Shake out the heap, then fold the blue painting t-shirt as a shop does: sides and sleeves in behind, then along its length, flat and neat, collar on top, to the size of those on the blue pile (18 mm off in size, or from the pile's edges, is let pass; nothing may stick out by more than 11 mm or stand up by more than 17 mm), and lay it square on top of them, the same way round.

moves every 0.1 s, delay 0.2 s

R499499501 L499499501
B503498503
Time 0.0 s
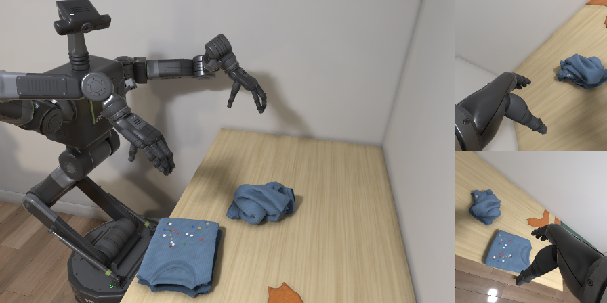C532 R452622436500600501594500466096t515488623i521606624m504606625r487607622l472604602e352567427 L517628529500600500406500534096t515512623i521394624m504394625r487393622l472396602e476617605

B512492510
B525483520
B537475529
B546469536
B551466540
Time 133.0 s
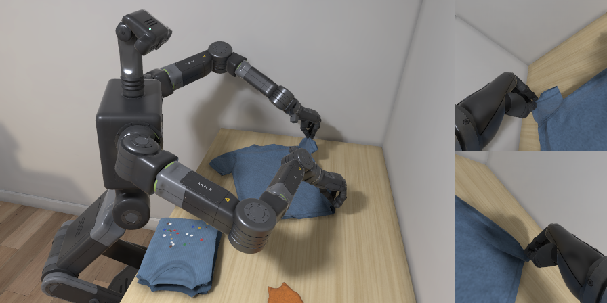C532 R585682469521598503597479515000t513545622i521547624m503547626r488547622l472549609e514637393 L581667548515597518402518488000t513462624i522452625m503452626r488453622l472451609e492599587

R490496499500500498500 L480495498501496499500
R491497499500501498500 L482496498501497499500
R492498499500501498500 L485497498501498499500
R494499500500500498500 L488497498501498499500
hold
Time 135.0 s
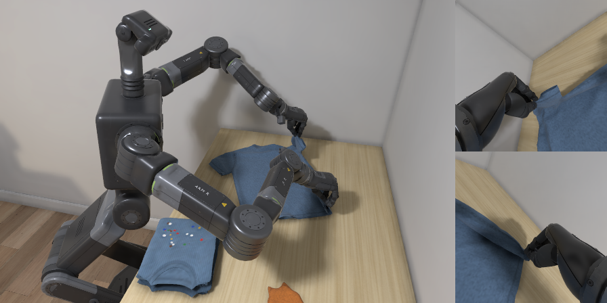C532 R580681468526597503596474514000t513545622i521547624m503547626r488547622l472549609e512638389 L569665547517596522404521482000t513462624i522452625m503452626r488453622l472451609e489597590

R493498499501501498500 L484499498501497499500e499495498
R492498500501500497500 L483499497501497499500e499496500
R491498500 L483499497501496499500e499499501
R491499500500500498500 L482500498501496499500
R491500499500501498500 L482501498501496498500
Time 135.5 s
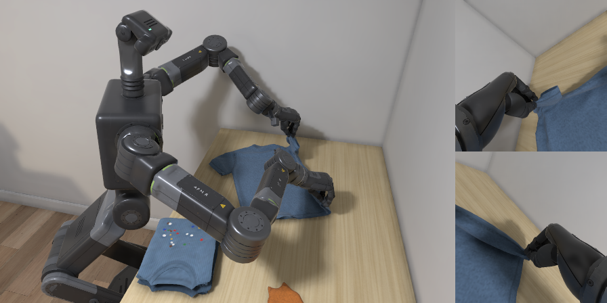C532 R577680468529596504595470514000t513545622i521547624m503547626r488547622l472549609e511638388 L562665546518596524405523477000t513462624i522452625m503452626r488453622l472451609e488596590

R492500499500501497500 L483502498501496498500e500498500
R492500499500500497500 L483503498501496499500e502499497
R492500499500500497500 L483504498501497499500e502500497
R491502499501500498500 L483507497501497499500
R491502500501500498500 L483508498501497498500
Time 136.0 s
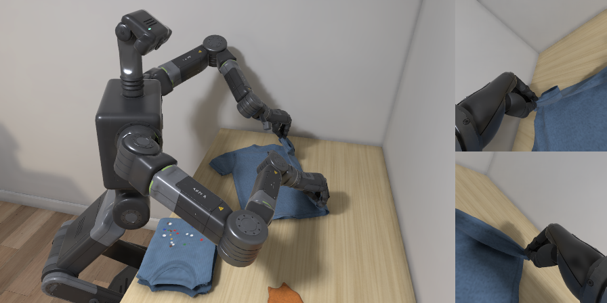C532 R573681467533594504593466513000t513545622i521547624m503547626r488547622l472549609e509640386 L554666545519595526408526471000t513462624i522452625m503452626r488453622l472451609e488596590

R492502500500500498500 L484509498501496498500
R492503499500500498500 L485509499501496498500
R492503499500501497500 L485510498501496499500
R492503499 L485511498501496499500
R493503500500500497500 L486512498501496498500
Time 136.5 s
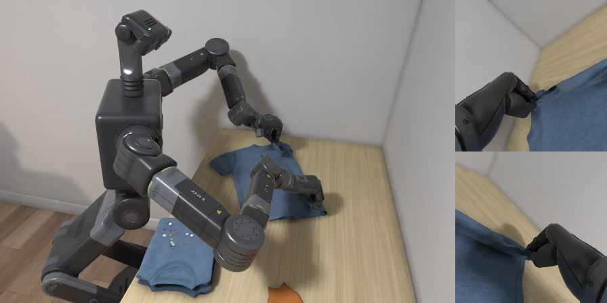C532 R569683467537593505592463512000t513545622i521547624m503547626r488547622l472549609e507642385 L546671544520594529411530466000t512462624i522452625m503452626r488453622l472451609e490598589

R494504499501500497500 L487513499501496498500e507508493
R494505500501500497500 L489514499501496498500e508508491
R496505500500501497500 L491514498501496498500
R497505500500501497500 L493515499501495498500
R498504500500500497500 L496515500501495498500
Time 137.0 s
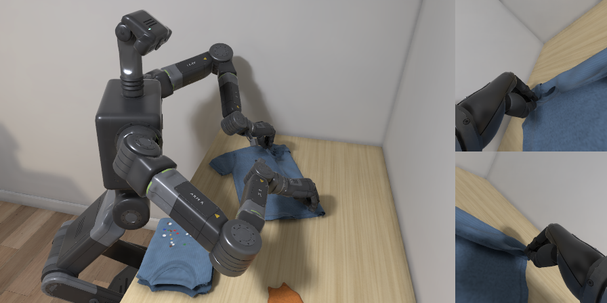C532 R567685467541591506590458511000t513545622i521547624m503547626r488547622l472549609e505644383 L540678543521592532414533461000t512462624i522452625m503452626r488453622l472451609e493602586

R497505500500500497500 L497516500502496498500
R498505500 L497514499501496498500
R498504500501500498500 L498511499501496498500
R499502500501500498500 L498508500
L499504501
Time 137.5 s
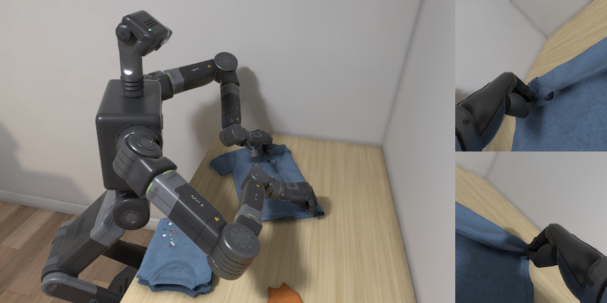C532 R566688466545589505588454511000t513545622i521547624m503547626r488547622l472549609e504647384 L539686543521591535419537455000t512462624i522452625m503452626r488453622l472451609e497610582

hold
R499499501
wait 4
R499499501 L499499501
hold
hold
hold
R499499500500500499500 L499500502
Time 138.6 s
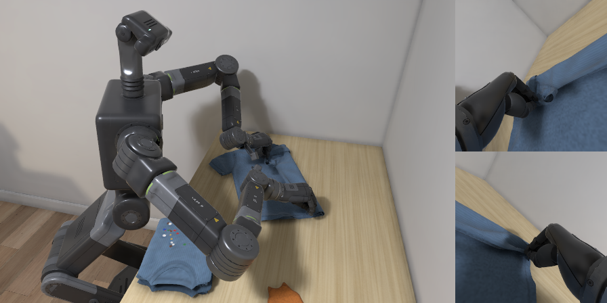C532 R566689467547588506588453510000t513545622i521547624m503547626r488547622l472549609e504648384 L539687543521591536419537454000t512461624i522452625m503452626r488453622l472451609e498612581

R497499500500500497500 L500500503501502499500
R496500500500500496500e499501500 L500501504501503498500e499497500
R495500500500500495500e498501499 L500501504501504497500
R495499499500500494500 L501501504501505497500
R494500499500500494500 L501502505502505497500
R496500500501500495500 L500501505502504497500
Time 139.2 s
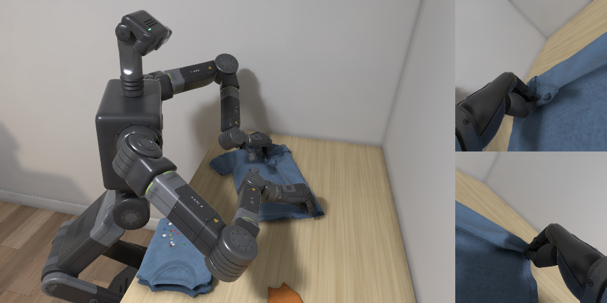C532 R565689466552585506585448511000t513545622i521547624m503547626r488547622l472549609e503649383 L539688544526590536419540458000t512462624i522452625m503452626r488453622l472451609e497611581

R497500500501500497500 L500500503
R498500500500500498500 L500500502500501499500
hold
hold
hold
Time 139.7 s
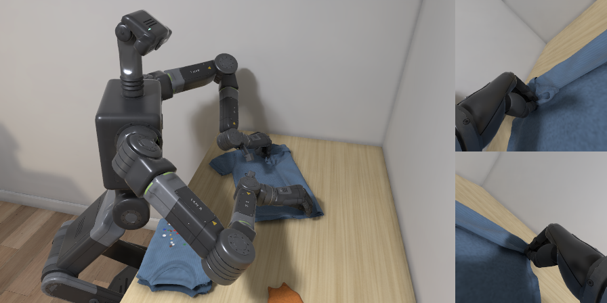C532 R564689466557582507581443510000t513545622i521547624m503547626r488547622l472549609e502651383 L540689546530588537418544463000t512462624i522452625m503452626r488453622l472451609e497611582

hold
R499498500t507529484i497481490m502490494 Lt507465482m502511493
Rt505518491i499493497m501497496r499505500l499505500 L498498500t505476489i498510495m501503496r499494500l499495501
R499497500t503497499i500507500m500512500r500510500l499512501 Lt503497498i499492501m500490499r500487500l499488501
Rt501484502i500517501m500514500r499521502l500518500 L498498499t502511501i499484501m500484500r499483501l500482500
R498497500t502482503i500514501m499516501r500514500 Lt503515502i499483500m501484500r501490500
Ri499511500m500509500 Lt501514502i499487499r501492500
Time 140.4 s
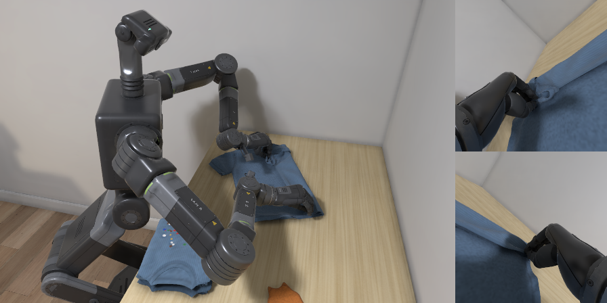C532 R564689466557582507581443510000t513544621i522551625m503553625r487555622l471557610e502651383 L540689546530588537418544463000t513460622i522446626m503445625r487444622l472442610e497611583

Rr501501499 Lt500505500i500495499m500497500l500497500
R499498501m501501500 L498498500i500499500r500497500
Lt500499500i500501500
hold
Li500501500
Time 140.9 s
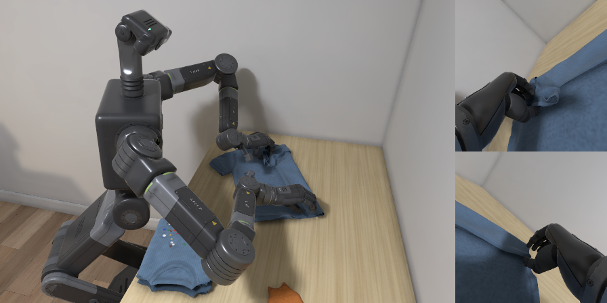C532 R564688466557582507581443510022t515528624i521565625m504566625r488566622l472568609e501650383 L539688545530588537418544463026t515474624i521432625m504433625r488433622l472431609e497611582

R499499500
hold
R497499500 L498499500
R495499500500500502500 L495500499500499501500
R492499499500501503500 L492500498499498502500
R490498499500501504500 L488499497498497503500
R487498499499500506500 L486499497498496504500
R486497498499500507500 L484498496497496505500
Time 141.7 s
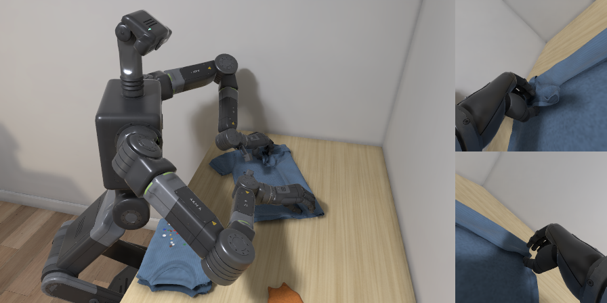C532 R561688466555583506583445509022t515528624i521565625m504566625r488566622l472568609e501650382 L537688545528589536418542461025t515473625i521433625m504433625r488433622l472431609e497612582

R486495498499500509500 L483497495497496506500e500498500
R486493499499500511500 L482494495496496507500e499494501
R488490499499500511500 L486491496496497507500e497493504
R491489500499500510500 L492490497496499506500
R493487501499500508500 L496489498497500505500
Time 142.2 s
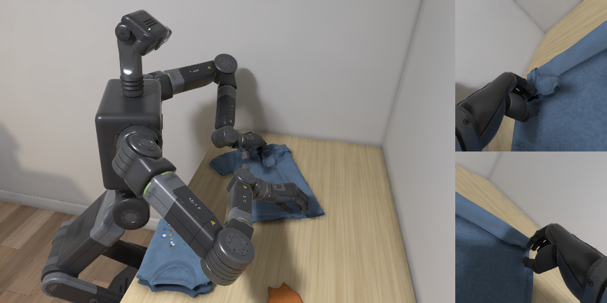C532 R555687465543590505589457510022t515528624i521565625m504566625r488566622l472568609e501648381 L530688543518592534417533454025t515473625i521433625m504433625r488433622l472431609e497611583

R494486501499500508500e507488501 L498487498497500504500
R494485501499500507500e507487501 L499485498497500503500
R495484501499500507500 L499484498497500503500
R495482501499500507500 L499482499497500503500
R496480501499500507500 L499481499497500503500
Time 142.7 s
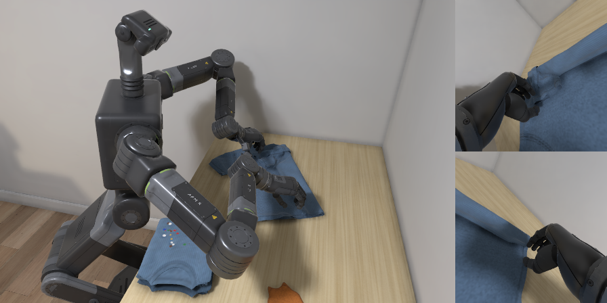C532 R551681465528596503595472511022t515528624i521565625m504566625r488566622l472568609e505641381 L527681541509596528415522452025t515473625i521433625m504433625r488433622l472431609e494606586

R497480501499500506500 L500480500497500502500
R498481501499500506500 L500480500498500502500
R499483501499500505500 L499482500498500502500e494486504
R500486500500500504500 L499486500e495488504
R500491500 L499490501499500501500
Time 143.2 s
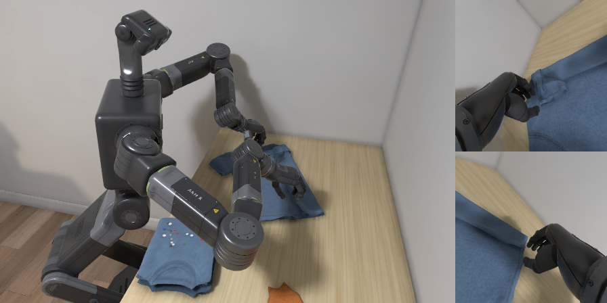C532 R549673465518598502598482511022t515528624i521565625m504566625r488566622l472568609e507637382 L527673540505597523415516451025t515473625i521433625m504433625r488433622l472431609e491602589

R499495500500500501500
L499499500
hold
hold
B499500500
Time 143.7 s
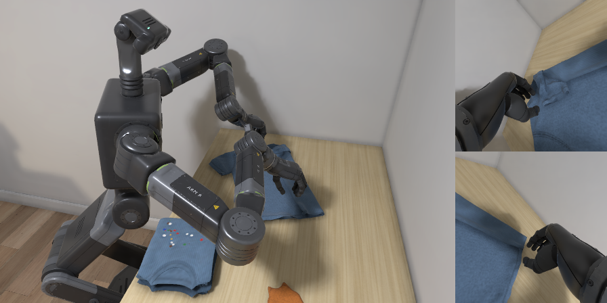C532 R549669465514599502598486511022t515528624i521565625m504566625r488566622l472568609e508634383 L527669540503598522414514451025t515473625i521433625m504433625r488433622l472431609e489599590

B491500498
B476501494
B460501490
B450502487
B448502487
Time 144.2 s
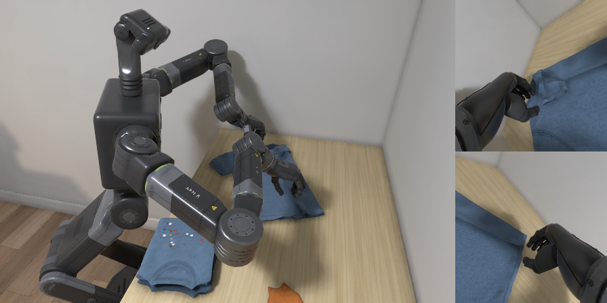C532 R546670464513599501599487511022t515528624i521565625m504566625r488566622l472568609e503634382 L525670539503598522414514451025t515473625i521433625m504433625r488433622l472431609e486599589

B455502489
B469500493
hold
hold
hold
